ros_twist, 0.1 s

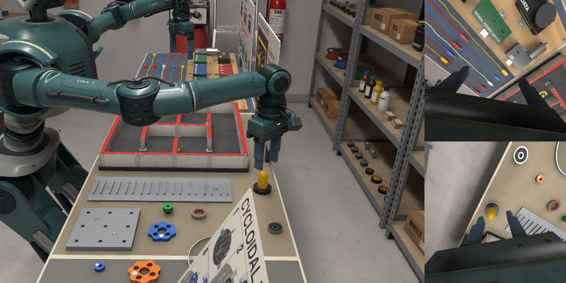R 627 -260 952, 0 0 -100, -73 -68 -1, 48. L 386 438 1037, 0 0 -100, 57 -82 0, 110. Base. Camera 463 -1153 1448, 3 89 -45, 100 -2 3

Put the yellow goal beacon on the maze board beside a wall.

right_twist: {linear: {x: -0.004, y: 0.034, z: -0.066}, angular: {x: 0.00, y: 0.00, z: 0.00}}
right_gripper: {position: 0.048}
left_twist: {linear: {x: 0.000, y: 0.000, z: 0.000}, angular: {x: 0.00, y: 0.00, z: 0.00}}
left_gripper: {position: 0.110}
cmd_vel: {linear: {x: 0.000, y: 0.000}, angular: {z: 0.00}}
